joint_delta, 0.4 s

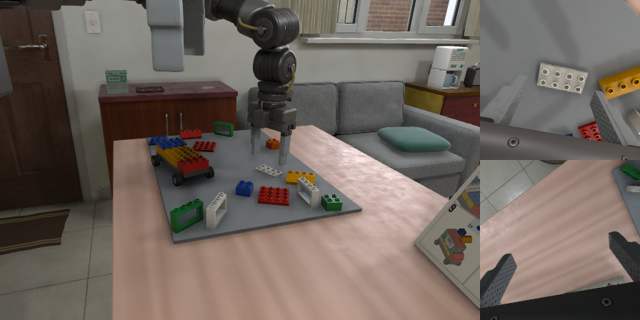R joints 147 2 -135 110 -33 42 -164, 457 -74 1162, 0 0 -100, 0 100 0, 110. L joints 92 42 -111 79 -71 5 -7, 572 390 885, -1 0 -100, 71 -71 0, 76. Torso joints 761. Base. Camera 510 -375 1184, -1 92 -38, 100 2 2

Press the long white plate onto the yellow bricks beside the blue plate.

L498497501494500500504500 B500500500
